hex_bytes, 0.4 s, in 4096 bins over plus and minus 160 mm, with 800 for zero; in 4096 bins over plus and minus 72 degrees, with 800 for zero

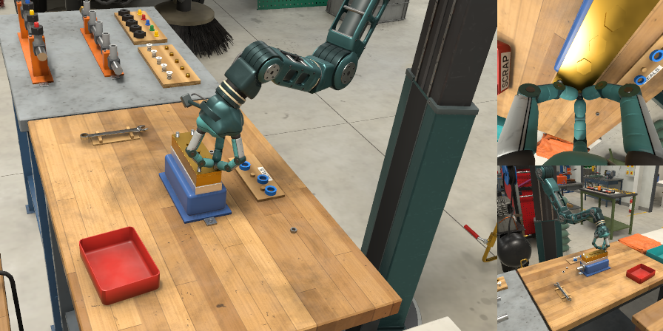R -10 687 1023, -4 100 -3, 91 5 42, 10, tips 0 -13 135, 11 7 136, -12 7 136. Base. Camera 807, 5 55 83, 100 -9 0

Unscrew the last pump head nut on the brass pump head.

7FC7FD7FA7FE848D53E488007F17FE81680E7FE7EE8097FE800800800
